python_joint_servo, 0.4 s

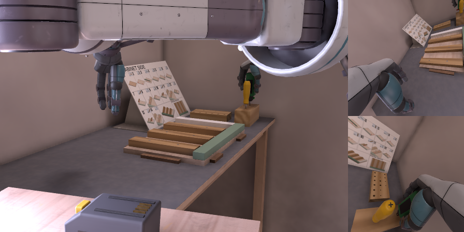R joints 114 87 -100 103 60 -50 42, 677 -623 1007, 4 -5 -100, 96 -26 6, 62, tips 15 17 153, 31 96 155, 6 103 155. L joints 113 83 -92 138 68 -58 37, 532 278 1064, 0 0 -100, -91 40 0, 60, tips 21 -18 154, 29 -98 155, 6 -98 154. Torso joints 486. Base. Camera -310 905 1259, 68 -70 -21, -72 -69 0
right.servo_j([1.990, 1.513, -1.751, 1.791, 1.051, -0.875, 0.741])
right.gripper.move(0.062)
right.move_thumb(0.015, 0.017, 0.153)
right.move_index(0.031, 0.096, 0.155)
right.move_middle(0.006, 0.103, 0.155)
left.servo_j([1.970, 1.455, -1.601, 2.405, 1.190, -1.015, 0.643])
left.gripper.move(0.060)
left.move_thumb(0.021, -0.018, 0.154)
left.move_index(0.029, -0.098, 0.155)
left.move_middle(0.006, -0.098, 0.154)
torso.move(0.486)
base.move(0.000, 0.000, 0.000)

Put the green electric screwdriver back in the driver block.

right.servo_j([2.046, 1.522, -1.642, 1.795, 1.158, -1.016, 0.635])
right.gripper.move(0.067)
right.move_thumb(0.021, 0.015, 0.153)
right.move_index(0.031, 0.101, 0.155)
left.gripper.move(0.059)
left.move_thumb(0.022, -0.018, 0.154)
